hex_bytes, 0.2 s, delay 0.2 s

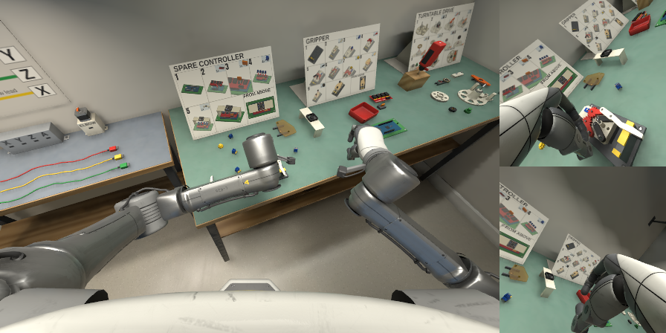R 311 489 420, 9 87 49, 15 -50 85, 6, tips 17 35 122, 19 67 123, 6 47 80, -11 43 71. L 53 598 447, 0 100 6, -11 6 -99, 0, tips 19 -44 122, 20 -56 123, 7 -48 69, -11 -46 61. Base. Head 0 55. Camera 1531, 0 82 57, 100 0 0

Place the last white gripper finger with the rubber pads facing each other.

800800800800800800F218008008008008008008008008008008008007EB7FB7FA800800800FFF800800800800800800800800800800800800800800800800800
